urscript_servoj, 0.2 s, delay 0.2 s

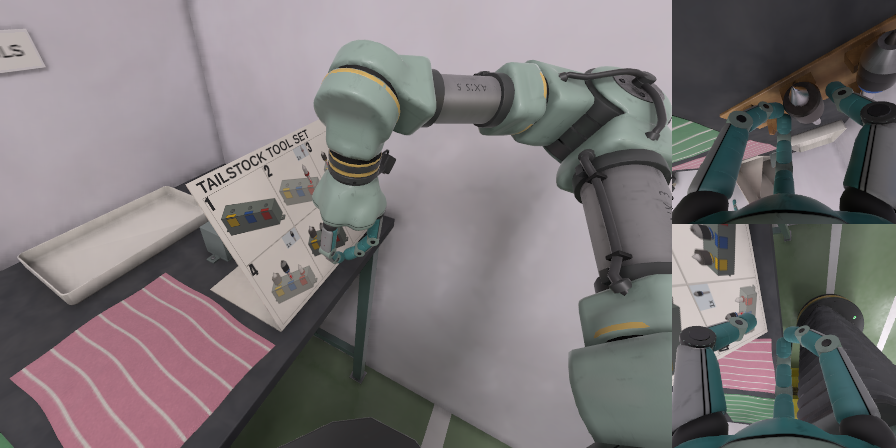R joints 114 43 -89 123 -114 114 42, 417 -177 180, 17 -1 -99, -99 0 -17, 24, tips 0 -43 146, 7 4 147, -8 4 147. L joints 85 71 -84 54 -89 88 -1, 540 574 44, 38 -37 -85, 69 72 0, 35, tips 0 59 147, 7 -4 147, -7 -4 147. Torso joints 299. Base. Camera 105 -32 488, 74 -31 -60, -39 -92 0
servoj([1.9859, 0.7561, -1.5558, 2.1473, -1.9845, 1.9969, 0.7351]) # right
rq_move(212) # right
set_thumb([0.000, -0.043, 0.146]) # right
set_index([0.007, 0.004, 0.147]) # right
set_middle([-0.008, 0.004, 0.147]) # right
servoj([1.4752, 1.2342, -1.4730, 0.9430, -1.5490, 1.5419, -0.0153]) # left
rq_move(192) # left
set_thumb([0.000, 0.059, 0.147]) # left
set_index([0.007, -0.004, 0.147]) # left
set_middle([-0.007, -0.004, 0.147]) # left
set_torso([0.299])
set_base([0.000, 0.000, 0.0000])

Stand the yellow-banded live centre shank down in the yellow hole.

rq_move(213) # right
set_thumb([0.000, -0.043, 0.147]) # right
set_index([0.007, 0.004, 0.146]) # right
set_middle([-0.007, 0.004, 0.147]) # right
servoj([1.4607, 1.2228, -1.4717, 0.9160, -1.5388, 1.5357, -0.0342]) # left
rq_move(194) # left
set_thumb([0.000, 0.060, 0.147]) # left
set_middle([-0.007, -0.003, 0.146]) # left
set_base([0.000, 0.000, -0.0003])
